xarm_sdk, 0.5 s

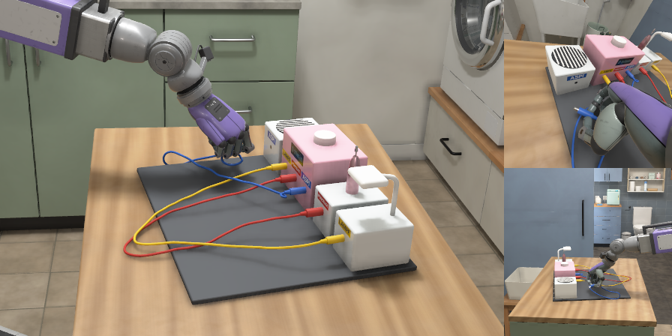R 648 -99 41, 5 36 -93, 80 -57 -17, 0, tips 17 37 103, 19 59 104, 7 32 73, -8 28 66, -17 31 57. Base. Camera 541 -1441 675, 10 89 -44, 99 -9 4
arm.set_servo_cartesian([647.6, -99.0, 40.9, -169.5, -18.4, 51.0])
arm.set_gripper_position(0)
arm.move_thumb(17.5, 37.1, 103.3)
arm.move_index(19.0, 58.7, 103.7)
arm.move_middle(6.8, 31.8, 73.0)
arm.move_ring(-7.9, 28.2, 66.2)
arm.move_little(-16.7, 30.7, 57.4)
base.move(0.0, 0.0, 0.0)

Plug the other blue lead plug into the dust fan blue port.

arm.set_servo_cartesian([657.3, -102.7, 43.1, -169.7, -14.6, 19.5])
arm.move_thumb(19.0, 49.5, 97.3)
arm.move_index(21.5, 47.6, 96.7)
arm.move_middle(6.8, 32.8, 70.3)
arm.move_ring(-7.9, 28.2, 63.2)
arm.move_little(-16.3, 30.8, 57.6)
base.move(0.1, -0.1, 0.0)
